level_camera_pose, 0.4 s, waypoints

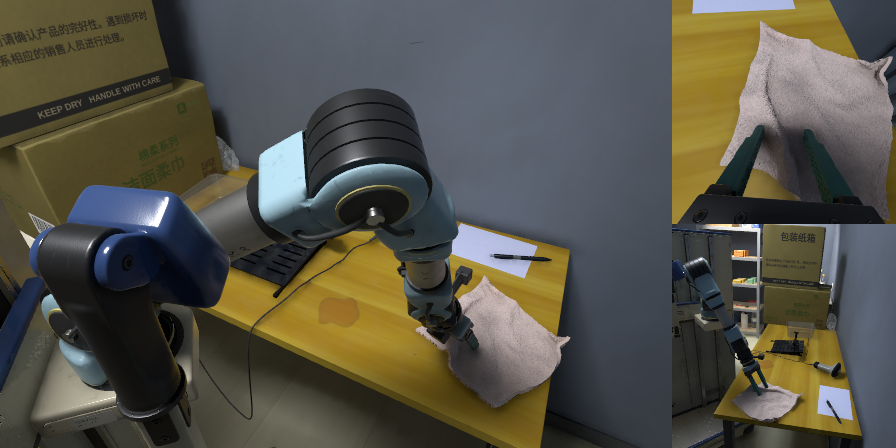R 232 676 561, 40 84 37, 68 -1 -73, 54. Camera 695, -2 57 82, 100 3 0
R558669390540584537568499427054

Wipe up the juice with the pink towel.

hold
